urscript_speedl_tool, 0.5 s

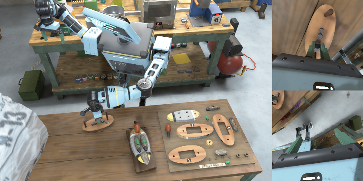R -518 777 1139, 0 100 0, -96 0 27, 110. L -263 1166 810, 0 100 0, -38 0 93, 19. Base. Camera 1221, -1 74 67, 100 1 0

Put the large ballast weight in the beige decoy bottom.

speedl(in_tool([0.000, 0.000, 0.000, 0.00, 0.00, 0.00]), a=5) # right
rq_move(0) # right
speedl(in_tool([-0.002, 0.005, 0.032, -0.02, 0.00, 0.02]), a=5) # left
rq_move(234) # left
set_base([0.000, 0.000, 0.000])
